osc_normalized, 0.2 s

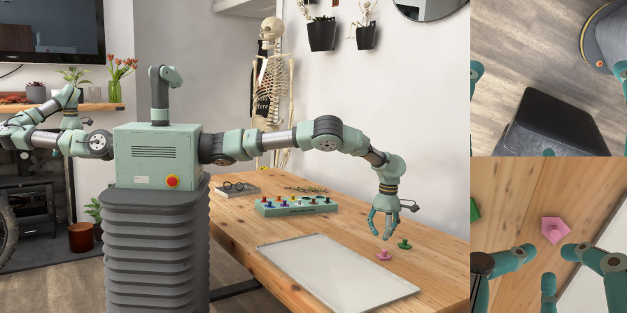R 15 -784 85, 0 0 -100, -44 90 0, 31, tips 0 -24 147, 20 12 146, -21 12 146. L 276 458 287, 0 0 -100, 0 -100 0, 142, tips 0 82 147, 71 -41 147, -71 -41 147. Base. Camera -1244 -362 609, 98 8 -21, 8 -100 2

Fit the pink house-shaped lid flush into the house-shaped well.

[-0.033, -0.015, -0.061, 0.008, -0.001, -0.002, 0.55, 0.000, 0.000, 0.000, 0.000, 0.000, 0.000, 0.000, 0.000, 0.000, -0.002, 0.000, 0.001, 0.000, 0.000, 0.000, -1.00, 0.000, 0.000, 0.000, 0.000, 0.000, 0.000, 0.000, 0.000, 0.000, 0.000, 0.000, 0.000]
